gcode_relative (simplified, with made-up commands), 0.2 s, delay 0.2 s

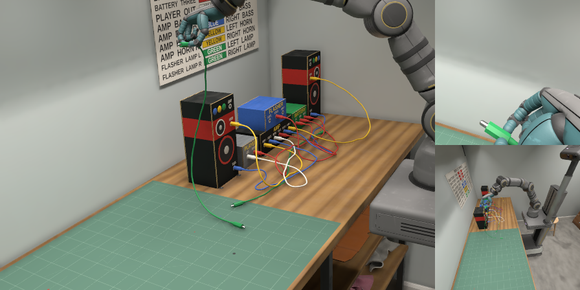R 579 261 453, 13 51 -85, 98 -19 3, 3, tips 16 27 90, 16 48 92, 6 38 54. Base. Camera -141 1215 664, 53 -77 -35, -84 -54 -7

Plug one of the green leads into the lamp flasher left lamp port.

G91 G1 X0.3 Y-0.2 Z-0.1 A0.0 B0.0 C0.0 S0.0
